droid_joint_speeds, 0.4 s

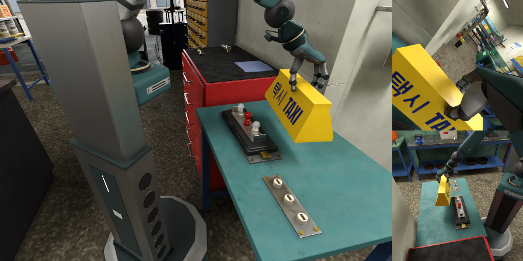R joints 67 25 114 3 -12, 279 -507 242, -10 -7 -99, 53 -85 1, 42, tips 15 16 124, 22 73 126, 4 73 125. Torso joints 738. Base. Camera -419 -533 499, 71 43 -56, 51 -86 -3

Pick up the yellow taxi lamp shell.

[-0.25, -0.46, 0.75, -0.29, 0.00, 0.71, 0.000, 0.000, 0.000, 0.000, 0.000, 0.000, 0.000, 0.000, 0.000, 0.000, 0.000, 0.000, 0.000]
